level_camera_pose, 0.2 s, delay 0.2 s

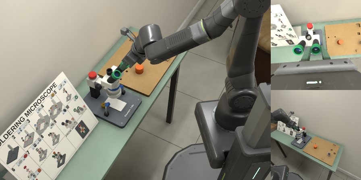R -47 965 944, -43 87 25, 50 0 87, 35. Base. Camera 1236, -1 77 64, 100 1 0
R488741486457587525550500587035 B500500500

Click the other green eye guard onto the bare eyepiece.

R488743486457587525549500587025
